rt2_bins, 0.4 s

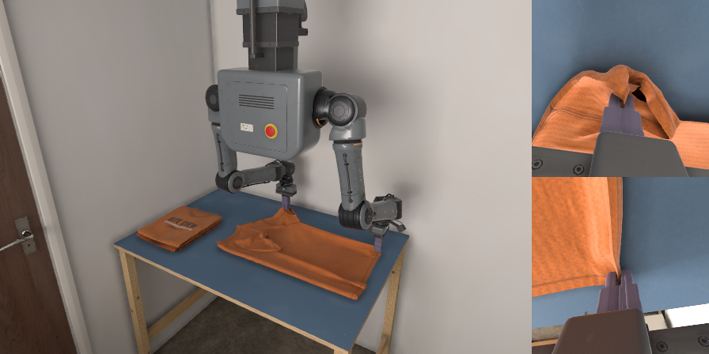R 352 -315 36, 0 0 -100, 100 1 0, 4. L 409 181 83, 0 0 -100, 1 -100 0, 2. Base. Camera -1009 -651 892, 77 52 -37, 55 -83 -1

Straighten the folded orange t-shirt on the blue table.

0 122 128 138 128 128 128 238 121 128 163 128 128 128 255 128 128 128
